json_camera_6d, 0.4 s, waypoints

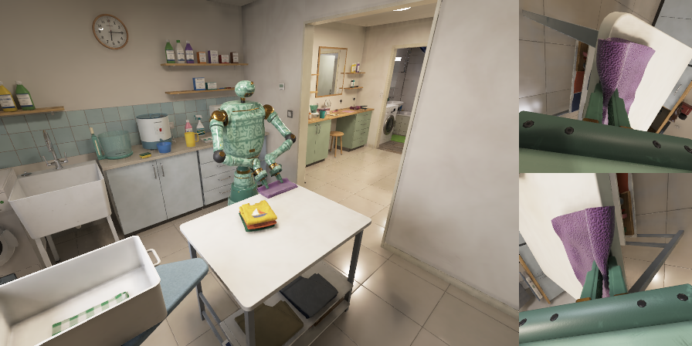R 54 110 1797, 43 88 -20, -45 40 79, 10. L 169 70 1881, 42 88 -21, 45 -40 -80, 9. Base. Camera 1637, -2 -92 -40
{"right": {"position": [0.054, 0.110, 1.797], "rotation": [-0.781, 0.250, -0.572, -0.453, 0.404, 0.795], "gripper": 0.010}, "left": {"position": [0.169, 0.070, 1.881], "rotation": [0.787, -0.244, 0.566, 0.450, -0.401, -0.798], "gripper": 0.009}, "base": [0.000, 0.000, 0.000]}

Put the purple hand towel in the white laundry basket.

{"right": {"position": [0.068, -0.019, 1.718], "rotation": [-0.781, 0.248, -0.572, -0.516, 0.257, 0.817], "gripper": 0.005}, "left": {"position": [0.184, -0.060, 1.803], "rotation": [0.784, -0.241, 0.572, 0.517, -0.257, -0.816], "gripper": 0.004}, "base": [0.000, 0.000, 0.000]}
